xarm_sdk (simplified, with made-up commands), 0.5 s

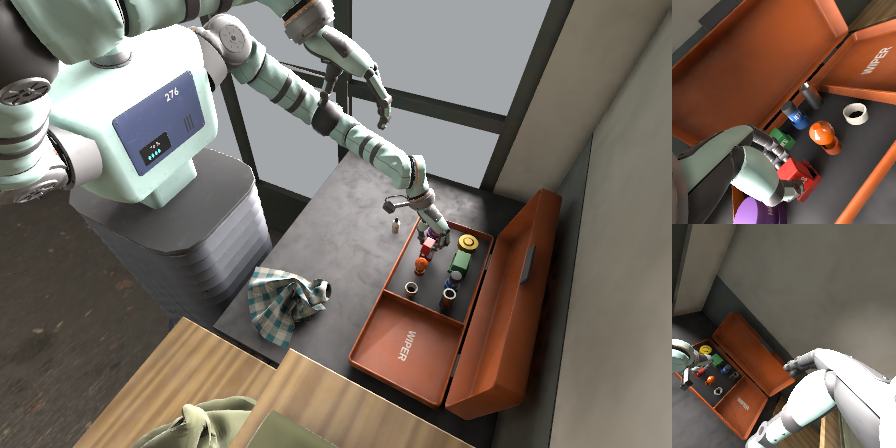R 472 58 1227, 0 0 -100, 100 0 0, 81, tips 13 -10 103, 18 89 104, 3 90 105. L 610 215 788, 0 -8 -100, -99 14 -1, 17, tips 13 -21 104, 18 -51 105, 3 -51 105. Base. Camera 677 -357 1527, -32 55 -77, 88 47 -3
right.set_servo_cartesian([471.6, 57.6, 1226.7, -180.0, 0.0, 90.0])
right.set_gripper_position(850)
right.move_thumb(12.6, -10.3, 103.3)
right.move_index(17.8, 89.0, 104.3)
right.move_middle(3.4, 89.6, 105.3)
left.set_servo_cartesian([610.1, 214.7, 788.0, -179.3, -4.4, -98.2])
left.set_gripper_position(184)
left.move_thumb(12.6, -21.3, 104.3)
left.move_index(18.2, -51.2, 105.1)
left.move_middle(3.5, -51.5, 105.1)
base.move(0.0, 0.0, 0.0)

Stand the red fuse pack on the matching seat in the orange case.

right.set_servo_cartesian([471.2, 57.3, 1226.9, -180.0, 0.0, 90.0])
left.set_servo_cartesian([609.0, 213.7, 782.9, -179.3, -4.3, -98.2])
left.set_gripper_position(25)
left.move_thumb(13.8, -33.3, 101.4)
left.move_index(17.2, -43.2, 103.1)
left.move_middle(3.7, -48.2, 104.0)
base.move(0.0, 0.1, 0.0)
